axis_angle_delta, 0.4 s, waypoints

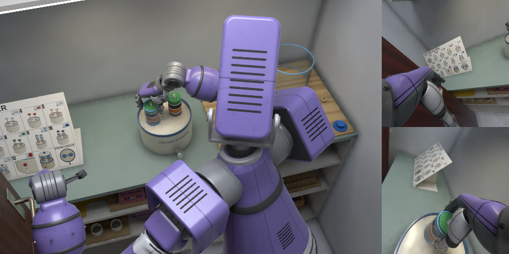R 552 -85 195, 0 -1 -100, 91 42 0, 65, tips 15 7 125, 24 86 126, 7 87 126, -10 42 60. L 392 376 312, 0 0 -100, -100 0 0, 96, tips 15 12 123, 21 -106 124, 4 -106 125, -13 -107 122. Base. Camera -299 445 1307, 48 -40 -78, -67 -74 -3

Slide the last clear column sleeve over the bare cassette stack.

right position: 0.0 0.0 0.0; rotation: -0.58 -0.76 0.28 0.3; gripper: 6.4; thumb: 0.0 0.1 0.0; index: 0.0 0.0 0.0; middle: 0.0 -0.1 0.0; ring: 0.0 -0.1 0.5
left position: 0.0 0.0 0.0
base: 0.0 0.0 0.0
